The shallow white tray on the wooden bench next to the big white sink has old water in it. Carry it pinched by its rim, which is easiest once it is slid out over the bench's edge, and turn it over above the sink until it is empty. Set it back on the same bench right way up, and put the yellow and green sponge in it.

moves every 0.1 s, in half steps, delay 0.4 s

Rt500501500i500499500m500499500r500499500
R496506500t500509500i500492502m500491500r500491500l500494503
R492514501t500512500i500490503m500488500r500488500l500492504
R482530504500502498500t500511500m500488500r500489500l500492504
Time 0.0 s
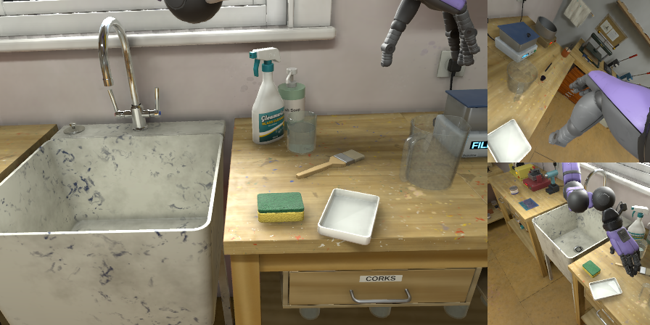C528 R574539405500600501600500500093t515490622i521603619m504605623r487605619l472601598e482512418

R474546506498502496500t500511500i500492502m500488500r500490500l501494503
R463568510497502494500t500511500i500490501m500488500r500489500l501493503
R457580510497504492500t500510500i500488501m500488500r500489500l501491503
R449590513497504494500t500507500i500487500m500488500r500490500l500490503
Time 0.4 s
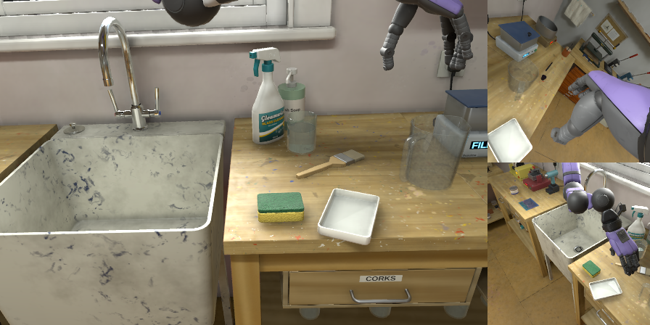C528 R572542405500600500600500500078t515501622i521594622m504594623r488594620l472594602e480515419

R449592515497504494500t500506500i500488500m500488500r500489500l500489503
R451590515497504492500t500505500i500488500m500487500r500488500l500489502
R449590517497504492500t500506500i500489500m500494500r500488500l500489501
R451590517497504494500t500507500i500495500m500495500r500493499l500495501
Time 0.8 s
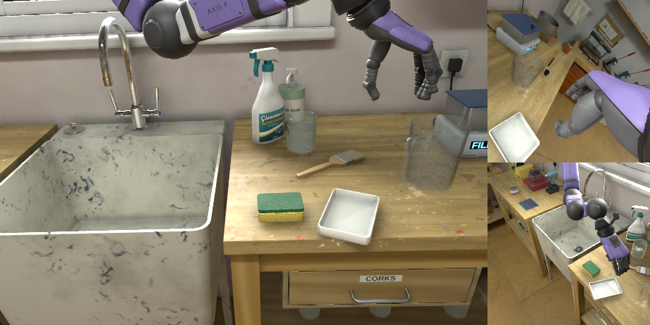C528 R563558408504600499600496498053t515512622i521581623m504579623r488581620l473585606e466532427

R451590517497504494500t500508500i500496500l500494500
R451590517495502494500t500509500r500499500
R452590519495502494500t500505498i500495499m500497499l500497500
R457582516497504494500t501516495i499490498m500494498
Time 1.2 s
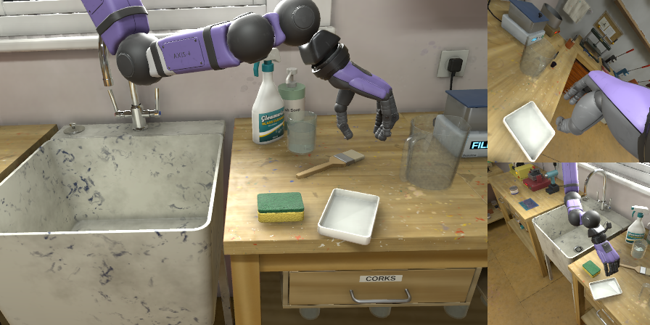C528 R553578411509600497599491495034t515519622i521568623m504568623r488568620l472572608e448545439

R461570516t500504499i500498500m500499500
R471552511t501511497i500496499m500498499
R483534508498500498500t499495503i500506501m500503501
R492516503
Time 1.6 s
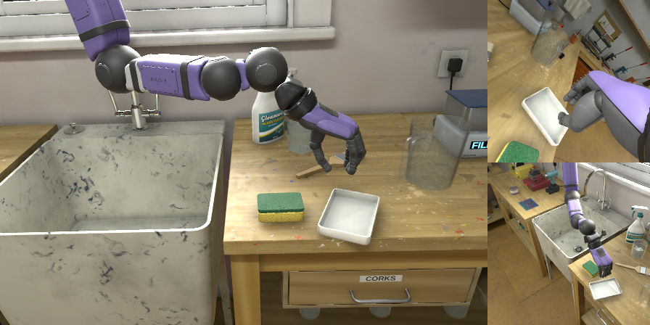C528 R543596415513599495599487493019t515530621i521563622m504564622r488567620l472568608e434550448

Ri500505501
hold
hold
R502502502
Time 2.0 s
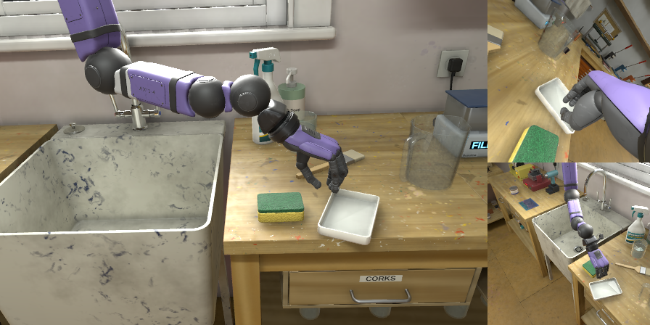C528 R539604416514599494599485493017t515532621i521564623m504565623r488567620l472568608e429551451

R506508501
R510518503500502500500
R513532505
R513542505502502500500
R508538503
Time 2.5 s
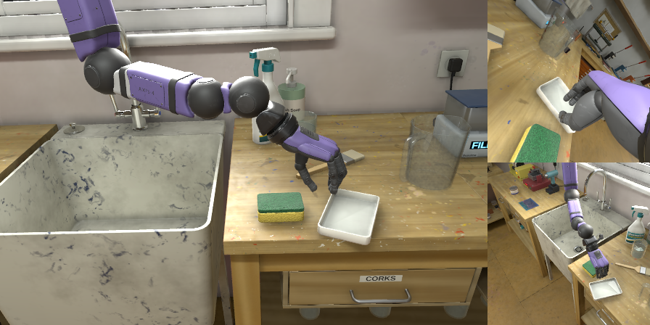C528 R539605417514599494599485493021t515530622i521566623m504566623r488567620l472568608e429551451

R502528500
R500514500
hold
R500500500
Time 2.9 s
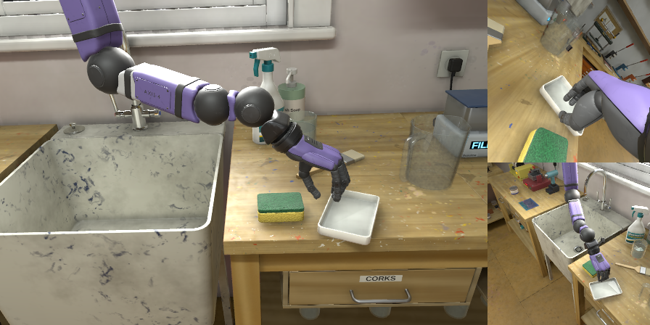C528 R541612417514599494599486491021t515530622i521566623m504566623r488567620l472568608e432551450

hold
hold
hold
hold
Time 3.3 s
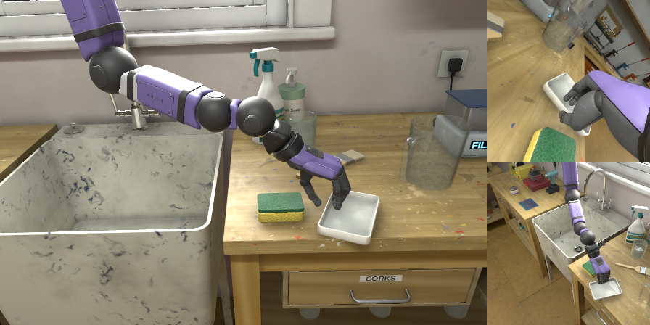C528 R542614417514599494598485491021t515530622i521566623m504566623r488567620l472568608e432551450

R500502500
R502506500
R502508500
R500508500
R498510500
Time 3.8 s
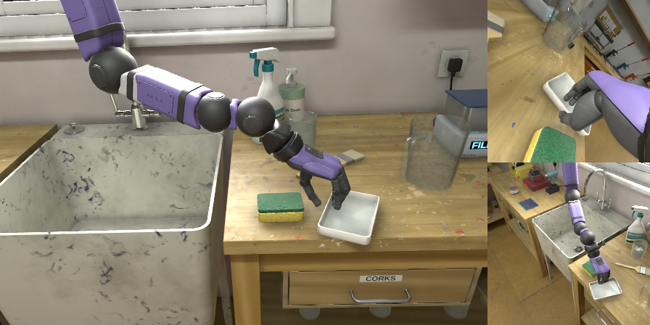C528 R541615417514599494599485491021t515530622i521566623m504566623r488567620l472568608e432551450

R500510498
R500510498498500500500
R500510500
R498512502
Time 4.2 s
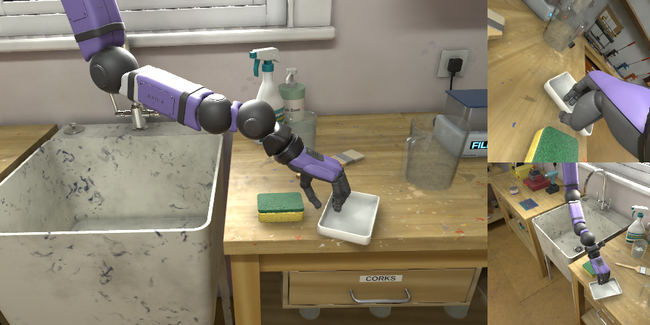C528 R542616418514599494599485491021t515530622i521566623m504566623r488567620l472568608e432551450

R500500500
Rt501499500
hold
hold
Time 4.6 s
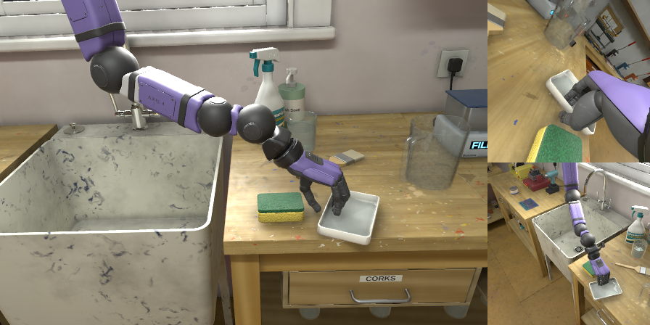C528 R542618417514599494599485491021t515530622i521566623m504566623r488567620l472568608e433551450

hold
hold
Rt500501500i500499500m500499500r500498500l500499500
R498500502t500505500i500495500m500495500r500494500l500495500
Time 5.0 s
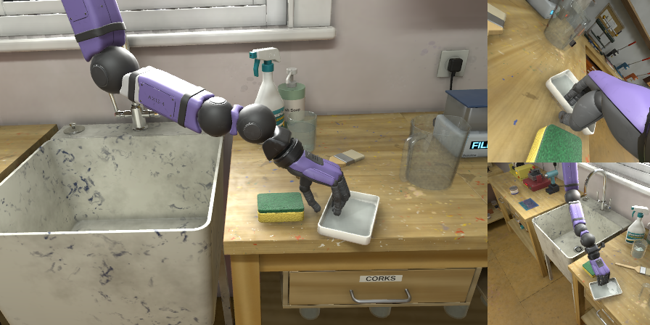C528 R542618417514599494599485491022t515529622i521566623m504566623r488567620l472568608e433551450

R496500502
R496498502t500505500i500495499m500495500r500494500l500494500
R496498500500500498500t500505500i500496499m500495500r500494500l500494500
Rt500504500m500495500r500494500l500494500
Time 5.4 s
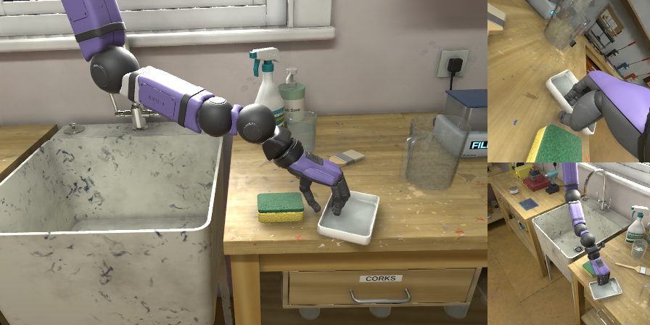C528 R541618417514599494599485491019t515530622i521565623m504564623r488565620l472567608e433551450

Rt500504500i500499500m500495500r500494500l500494499
R502498500t500505500i500501500m500495500r500495500l500494499
Rt500505500m500495500
Rt500505500i500499500l500499500
